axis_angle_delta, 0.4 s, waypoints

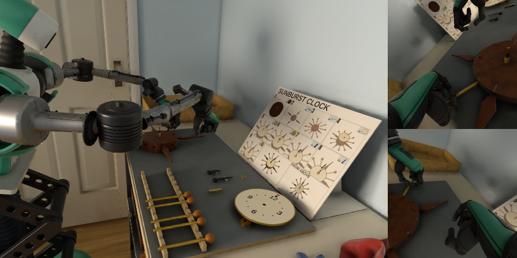R 650 8 81, -17 18 -97, 77 64 -1, 8, tips 17 31 107, 18 64 108, 7 43 74, -10 40 66, -22 39 60. L 594 232 31, -6 -8 -100, -88 48 2, 0, tips 18 -35 106, 20 -52 108, 6 -45 63, -10 -43 56, -22 -41 51. Base. Camera 331 -892 457, 30 89 -34, 95 -31 3

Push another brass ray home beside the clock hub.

right gripper: 0.8; index: 0.0 0.1 0.0; middle: 0.0 0.0 0.0; ring: 0.0 -0.1 0.0; little: 0.0 0.0 0.0
left position: -0.9 -1.5 0.1; rotation: 0.44 -0.90 -0.02 0.7; thumb: 0.0 -0.4 -0.2; index: 0.0 0.4 -0.3; middle: 0.0 0.1 0.1; ring: 0.0 0.0 0.0; little: 0.1 0.0 0.1
base: 0.0 0.0 0.0
